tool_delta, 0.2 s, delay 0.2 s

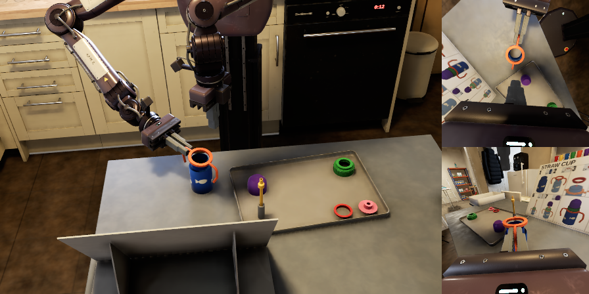R -140 857 1040, 75 18 -63, -65 0 -76, 6. L -57 729 984, 0 100 0, 55 0 83, 0. Base. Camera 974, -3 63 77, 100 5 0

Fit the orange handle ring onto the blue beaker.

R495500495500500500494 L424524543501500464500 B500500500
